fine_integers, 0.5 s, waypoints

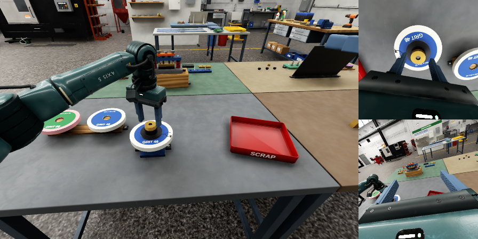R 390 -334 1257, 98 21 -7, 20 -98 -7, 110. L 558 60 993, 0 0 -100, 49 87 0, 58. Base. Head -4 36. Camera 117 -6 1313, 81 -6 -59, -7 -100 0
38992,-33395,125655,-21645,-1556,-20049,11000,55837,5994,99329,-7951,-30367,-68,5786,0,0,0,-726,6284

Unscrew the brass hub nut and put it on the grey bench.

38991,-33386,125661,-21643,-1555,-20050,11000,55779,6027,97416,-7947,-30384,-63,5786,-5,30,1,-755,6271
